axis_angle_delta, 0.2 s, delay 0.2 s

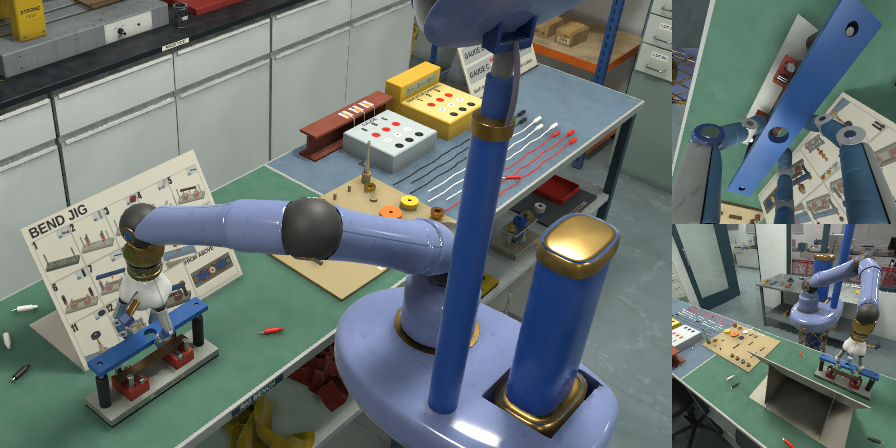R 449 369 125, 7 -1 -100, 100 1 7, 47, tips 0 -31 146, 26 17 149, -27 17 149. Base. Camera -542 1064 1218, 51 -63 -58, -75 -66 5

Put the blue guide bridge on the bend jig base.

position: 0.0 0.0 -2.1; gripper: 3.1; thumb: 0.0 0.7 -0.2; index: -0.2 -0.5 -0.1; middle: 0.1 -0.4 -0.1
base: 0.0 0.0 0.0
